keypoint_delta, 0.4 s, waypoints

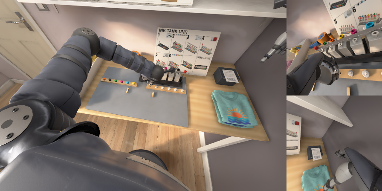R 527 277 390, 0 100 0, 81 0 58, 96, tips 15 -12 123, 21 106 124, 4 106 125, -13 107 122, -28 104 102. L 46 563 484, 0 100 0, 31 0 -95, 10, tips 14 -33 124, 24 -59 126, 6 -57 124, -10 -40 61, -21 -39 55. Base. Head 27 56. Camera 619, 0 83 56, 100 0 0

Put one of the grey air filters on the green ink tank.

R500500500 L484424543494500508512501491t501491498i499506498m500503499r500500498l500500498 B500500500
